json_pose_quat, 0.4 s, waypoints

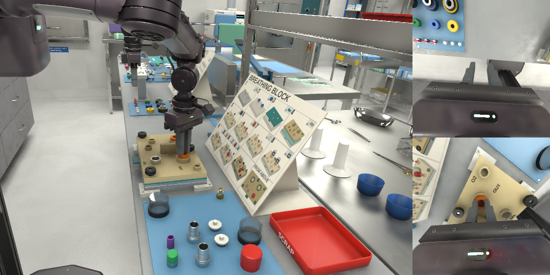R 471 -72 935, 0 0 -100, -81 -59 0, 15. L 368 389 1020, 0 0 -100, 0 -100 0, 27. Base. Camera 297 -837 1321, 27 87 -40, 96 -28 6
{"right": {"position": [0.471, -0.072, 0.935], "rotation": [0.002, 0.892, -0.452, -0.002], "gripper": 0.015}, "left": {"position": [0.368, 0.389, 1.020], "rotation": [0.000, -1.000, -0.001, -0.001], "gripper": 0.027}, "base": [0.000, 0.000, 0.000]}

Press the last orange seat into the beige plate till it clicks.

{"right": {"position": [0.472, -0.072, 0.939], "rotation": [0.000, 0.892, -0.452, 0.000], "gripper": 0.041}, "left": {"position": [0.368, 0.389, 1.021], "rotation": [-0.002, -1.000, -0.005, -0.003]}}
